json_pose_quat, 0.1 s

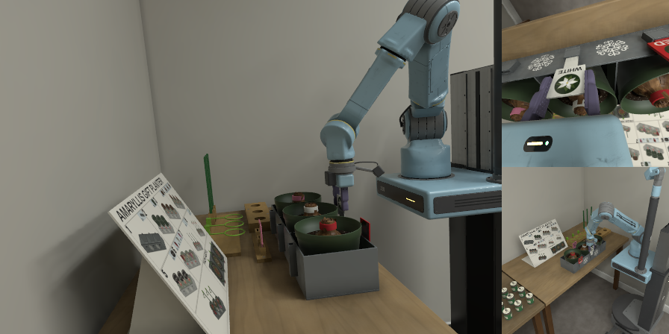R 405 205 135, 0 1 -100, -2 100 1, 49. Base. Camera 684 1058 369, -5 -99 -12, -99 6 -9
{"arm": {"position": [0.405, 0.205, 0.135], "rotation": [0.002, -0.012, 1.000, 0.005], "gripper": 0.049}, "base": [0.000, 0.000, 0.000]}

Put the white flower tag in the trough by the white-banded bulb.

{"arm": {"position": [0.407, 0.205, 0.132], "rotation": [0.001, -0.012, 1.000, 0.005], "gripper": 0.045}}
